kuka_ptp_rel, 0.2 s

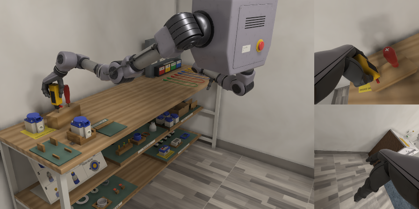R joints 9 15 93 -22 -115 110, 392 -467 872, 4 -2 -100, -50 -87 0, 96, tips 15 -12 123, 26 105 124, 5 106 125, -16 106 122, -40 102 103. L joints 51 11 44 -7 -61 23, 717 432 949, 0 0 -100, -88 -47 0, 35, tips 15 -23 124, 23 -73 125, 5 -73 126, -13 -68 122, -32 -66 109. Torso joints 499. Base. Camera -620 908 1455, 70 -60 -39, -65 -76 1

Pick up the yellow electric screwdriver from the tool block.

R: PTP_REL {A1 0.09, A2 -0.08, A3 -0.09, A4 -0.06, A5 0.03, A6 -0.01}
L: PTP_REL {A1 0.49, A2 0.23, A3 3.38, A4 0.44, A5 -3.78, A6 -0.75}
L: GRIP(20.6)
